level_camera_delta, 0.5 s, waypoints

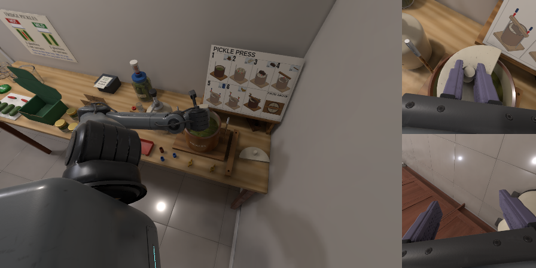R -145 953 -278, -64 77 -7, 76 64 11, 94. L -18 592 505, -5 67 74, 100 -1 7, 21. Base. Head 75 57. Camera 1611, 0 84 54, 100 0 0

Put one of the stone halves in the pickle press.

R500500500 L487521498500500500479 B500500500 E499500
